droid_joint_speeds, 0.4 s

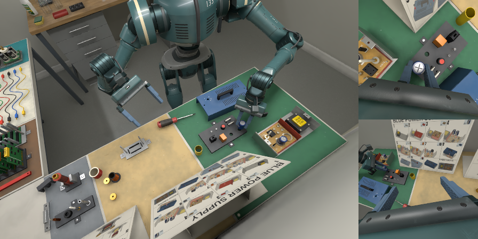R joints 16 45 19 129 -106 94 -5, 432 -294 258, 63 43 -64, 57 -82 1, 110. L joints 60 33 -69 99 -119 75 12, 508 72 66, 26 -29 -92, -74 -67 0, 28. Torso joints 442. Base. Camera 800 -251 747, -52 8 -85, 31 95 -9

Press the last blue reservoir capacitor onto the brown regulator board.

[0.00, 0.00, 0.00, 0.00, 0.00, 0.00, 0.00, 0.00, 0.18, 0.20, 0.18, -0.24, 0.35, 0.09, -0.45, 1.00, 0.000, 0.000, 0.000, 0.000]
